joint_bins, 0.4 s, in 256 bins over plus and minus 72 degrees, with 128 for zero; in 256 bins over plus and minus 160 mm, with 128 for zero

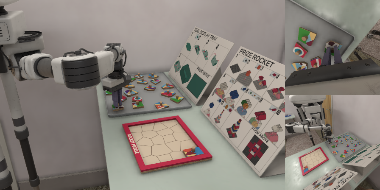R joints 62 99 -91 139 95 -83 126, 556 44 32, 0 0 -100, -76 -65 0, 11. Torso joints 544. Base. Camera 472 -994 526, 17 90 -41, 98 -19 -2

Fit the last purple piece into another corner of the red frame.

139 129 137 126 136 122 100 0 128 128 128 128
